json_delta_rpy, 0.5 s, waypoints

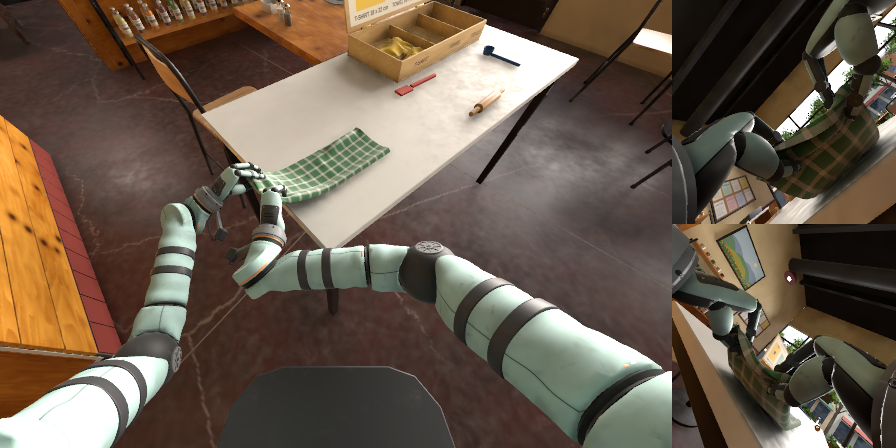R 546 130 821, 79 -8 -60, 60 -6 80, 0, tips 14 26 104, 21 38 104, 3 40 106. L 610 184 822, 59 -71 -39, -25 29 -92, 0, tips 13 -26 104, 19 -37 104, 4 -37 104. Base. Head 0 46. Camera 180 0 1282, 53 0 -85, 0 -100 0

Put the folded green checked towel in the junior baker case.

{"right": {"position": {"x": 57.9, "y": -73.2, "z": 166.8}, "rotation": {"roll": 1.2, "pitch": 12.7, "yaw": 3.0}, "thumb": {"thumb_x": 0.0, "thumb_y": 13.2, "thumb_z": -4.1}, "index": {"index_x": -4.5, "index_y": -8.5, "index_z": -4.2}, "middle": {"middle_x": 0.8, "middle_y": -6.7, "middle_z": -3.7}}, "left": {"position": {"x": 57.7, "y": -67.8, "z": 164.7}, "rotation": {"roll": 14.3, "pitch": 11.2, "yaw": 4.9}, "thumb": {"thumb_x": 0.4, "thumb_y": -12.8, "thumb_z": -3.6}, "index": {"index_x": -3.3, "index_y": 7.3, "index_z": -3.7}, "middle": {"middle_x": 0.4, "middle_y": 3.7, "middle_z": -2.0}}, "base": {"forward": -0.1, "left": -0.1, "turn_left": 0.0}}
